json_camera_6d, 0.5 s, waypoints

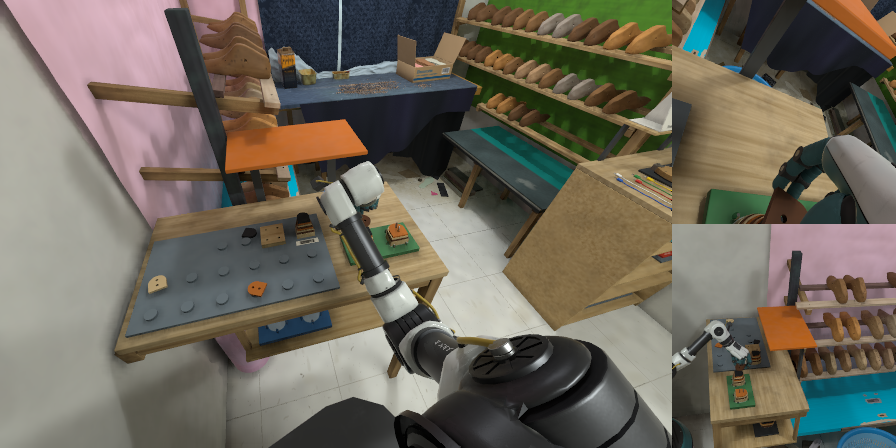R 59 -15 751, 0 72 69, 17 -68 71, 42, tips 15 18 124, 24 75 125, 6 75 125, -10 42 56, -22 42 51. Base. Head -31 44. Camera 624, 0 -72 -69
{"arm": {"position": [0.059, -0.015, 0.751], "rotation": [-0.985, -0.119, 0.127, 0.174, -0.684, 0.709], "gripper": 0.042, "thumb": [0.015, 0.018, 0.124], "index": [0.024, 0.075, 0.125], "middle": [0.006, 0.075, 0.125], "ring": [-0.010, 0.042, 0.056], "little": [-0.022, 0.042, 0.051]}, "base": [0.000, 0.000, 0.000], "head": [-0.549, 0.760]}

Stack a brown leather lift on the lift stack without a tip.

{"arm": {"position": [0.059, -0.016, 0.751], "rotation": [-0.985, -0.118, 0.129, 0.174, -0.684, 0.708], "gripper": 0.027, "thumb": [0.016, 0.030, 0.122], "index": [0.023, 0.069, 0.124], "middle": [0.006, 0.069, 0.124], "ring": [-0.010, 0.043, 0.056], "little": [-0.021, 0.041, 0.051]}, "base": [0.000, 0.000, -0.062], "head": [-0.549, 0.760]}
